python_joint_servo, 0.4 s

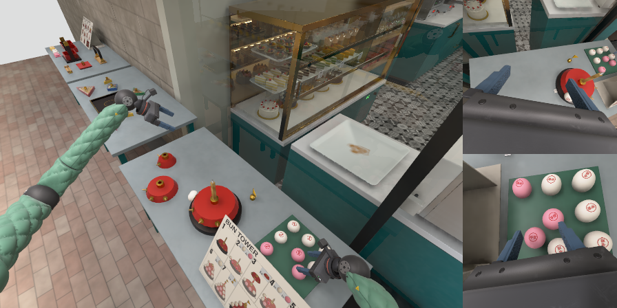R joints 71 62 -92 100 -71 45 -56, 761 -301 82, 13 61 -78, 98 -21 1, 70. L joints 46 49 -19 90 -98 75 -27, 913 455 373, 54 -54 -64, -71 -71 0, 110. Torso joints 733. Base. Camera 313 -254 998, 61 39 -69, 53 -85 -1
right.servo_j([1.231, 1.088, -1.606, 1.748, -1.231, 0.786, -0.975])
right.gripper.move(0.070)
left.servo_j([0.804, 0.864, -0.335, 1.570, -1.706, 1.315, -0.477])
left.gripper.move(0.110)
torso.move(0.733)
base.move(0.000, 0.000, 0.000)

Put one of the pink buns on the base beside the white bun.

right.servo_j([1.230, 1.060, -1.635, 1.748, -1.365, 0.617, -0.686])
